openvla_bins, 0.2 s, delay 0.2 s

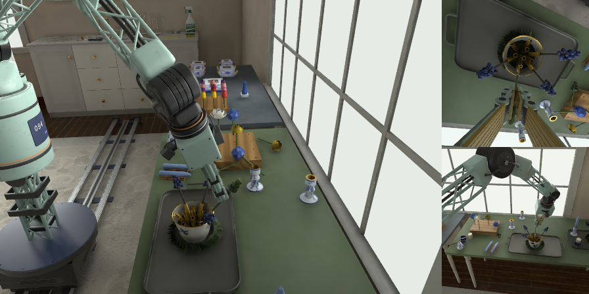R -2 124 887, 28 71 64, -24 -59 77, 4. Base. Camera 689, -3 -88 -48

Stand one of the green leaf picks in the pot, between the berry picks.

126 130 130 128 128 128 0 128 128 128
